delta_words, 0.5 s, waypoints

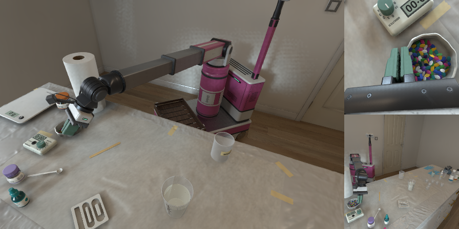R -364 490 486, -56 73 -39, -60 -3 80, 3. Camera 521, 2 64 77, 100 -3 0

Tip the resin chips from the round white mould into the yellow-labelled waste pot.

R right 30 up 40 near 10 tipaway 0 close 3
